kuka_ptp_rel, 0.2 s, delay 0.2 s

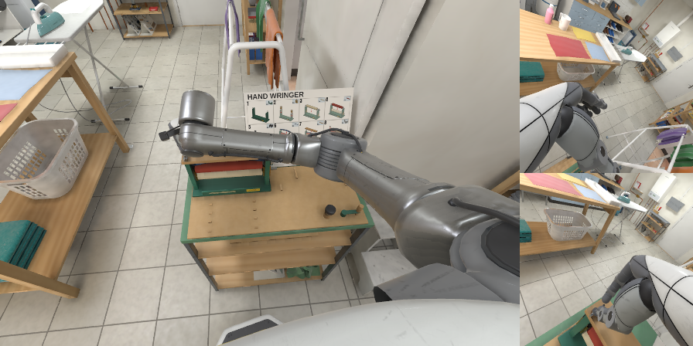R joints 55 22 -59 95 31 -73 59, 679 59 225, -4 11 -99, 94 33 0, 0, tips 17 42 132, 17 68 135, 7 47 80, -11 44 71. L joints 65 82 -22 120 -108 80 -40, 591 239 644, 61 -69 -39, -58 -72 37, 104, tips 9 10 133, 25 -112 135, 6 -113 135, -11 -113 131. Torso joints 882. Base. Head -17 52. Camera 129 -20 754, 59 -18 -79, -29 -96 0

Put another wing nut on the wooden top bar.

R: PTP_REL {A1 0.03, A2 0.13, A3 0.12, A4 0.15, A5 0.13, A6 -0.10, A7 -0.06}
R: GRIP(9.1)
R: SET_thumb({thumb_x 0.0, thumb_y -1.6, thumb_z 0.4})
R: SET_index({index_x 1.1, index_y 0.5, index_z 0.2})
L: PTP_REL {A1 0.09, A2 -0.07, A3 -0.05, A4 0.02, A5 -0.04, A6 0.08, A7 0.05}
